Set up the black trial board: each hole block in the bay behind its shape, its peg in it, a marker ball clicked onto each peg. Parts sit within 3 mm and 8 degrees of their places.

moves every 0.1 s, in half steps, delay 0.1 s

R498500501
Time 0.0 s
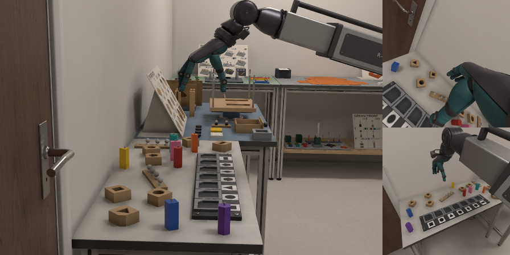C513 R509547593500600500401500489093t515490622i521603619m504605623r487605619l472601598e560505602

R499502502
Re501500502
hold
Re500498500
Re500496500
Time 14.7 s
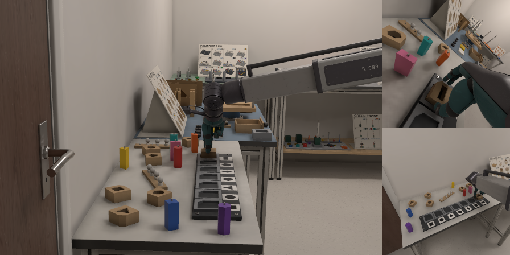C513 R518609682500600500504500600058t515510622i524582623m506582623r492528565l483531557e544552649

R478450572500478500500t500496500l500501507
R468480600500470500500l500501509
R465494617500466500500r500501504l500500506
R462500622501464502500t500501500l500501505
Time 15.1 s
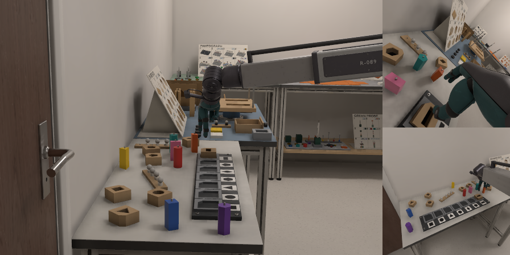C513 R511600702501600499482501598070t515505622i524589623m506590623r492530573l482531566e542546667

R463502624501462502500r500501503l500501504
R464502622502462501500r500501503l500501502
R468500608502468501500l500501502
R474502585501474502500r499501502l500500502
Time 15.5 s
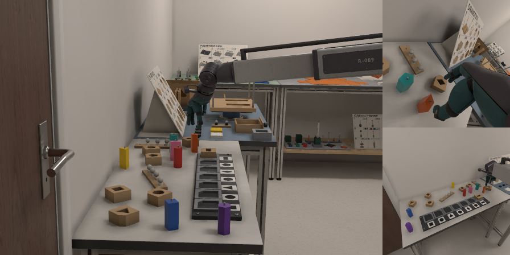C513 R504600725501600500459501591069t515506622i524590623m506590623r492531577l482532569e540547693

R485512553501484502500
R492520523
R497524505501498502500
R498522501
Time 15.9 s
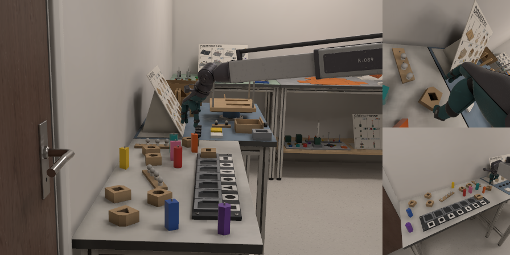C513 R501603735501600500450501587069t515506622i524590623m506590623r491532579l481532570e539550700

R499514498
R499506498
hold
hold
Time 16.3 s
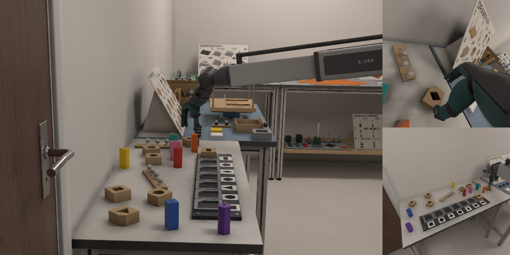C513 R501605735500600500450500587069t515506622i524590623m506590623r491532579l481532570e539552700

hold
R499516498
R499534498
R499544498502500499500
R499546498t500501500m500499500
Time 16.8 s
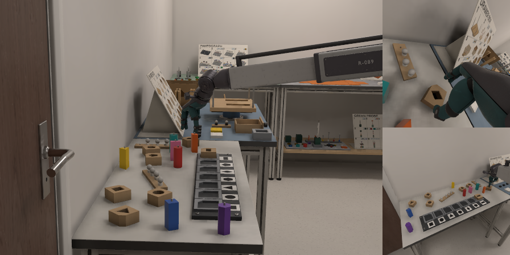C513 R502611735500600500450500587069t515506622i524590623m506590623r491532579l481532570e539557700

R499538498t500505500i500496500m500495500
R499526498
R499514498i500495500m500495500
R500506500i500495500m500495500
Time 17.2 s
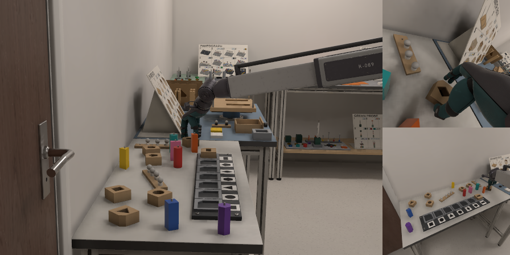C513 R501617735500600500450500587061t515510622i524586623m506586623r491532579l481532570e539563700

R500502500t500501500i500494500m500495500
Rt500502500i500494500m500495500
Rt500503500i500495500m500495500
Rt500504500i500495500m500494500
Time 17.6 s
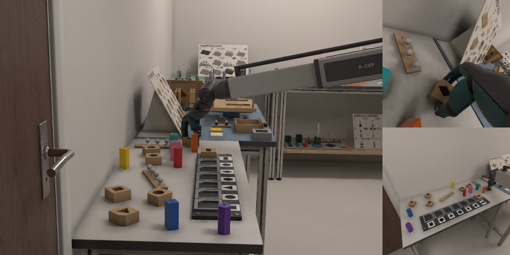C513 R502618735500600500450500587053t515512622i524579623m506580623r491532579l481532570e539563700

Rt500500499i500499500m500499500
Rt500508499i499497500m500497499r500499498l501500499
Rt501516498i499494500m500494498r501499496l502499497
Rt501520496i499491499m500491497l502499496
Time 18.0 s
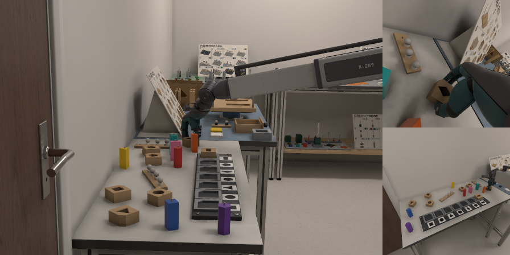C513 R502618735500600500450500587050t515513622i524578623m506578623r491531577l482532569e539563700

Rt501518497r500499496l502499496
Rt501519497i499489499m499489498r500499496l502499496
R499496498r500499496l501499496
R499482498t501519496r500499496l501499496
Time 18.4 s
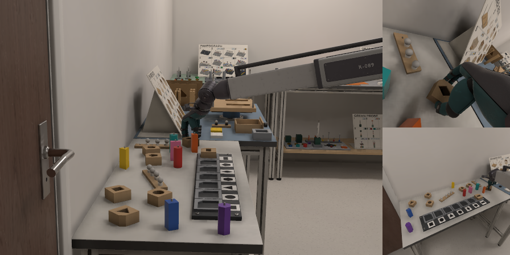C513 R502618735500600500450500587049t515513622i523577623m506577623r492530573l484530564e539563700

R499462498r500499496l501500497
R500430487500502500500r500499496l501500497
R503402468500506500500r500499496
R509392441500510500500
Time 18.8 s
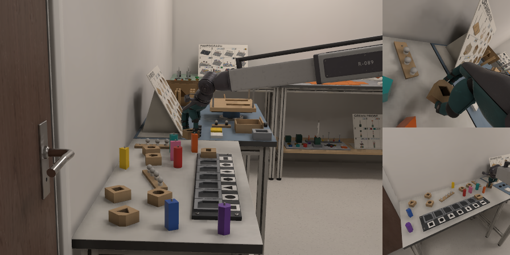C513 R502600730500600500453499588049t515514622i523578623m506578623r492528568l484530559e540550696

R513402419500514500500m500489497r500500496l500501499
R513432406500516500500
R514464402499518498500
R513488400499518498500r500500497l500501499
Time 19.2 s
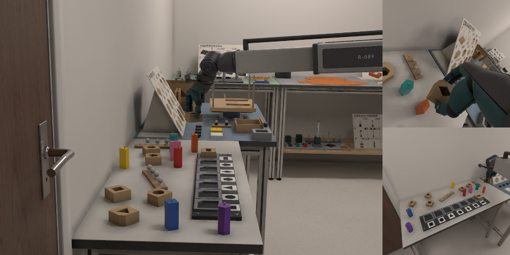C513 R505588712500600501462499593049t515514622i523578623m506577623r492529566l484531558e542537678

R515498399499518498500
R515502399498518499500
R515502399498518499500
R515502399499518498500
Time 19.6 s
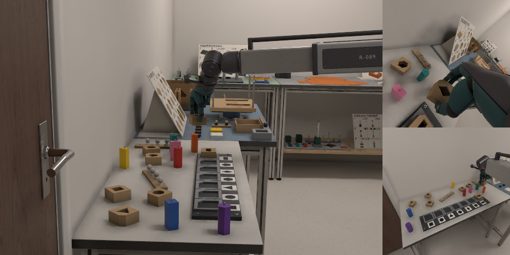C513 R509587691500600500475500597049t515514622i523578623m506577623r492529565l483531556e543536657

R513504400500518500500
R513506400500518500500
R516510401498518499500
R516524401498518499500
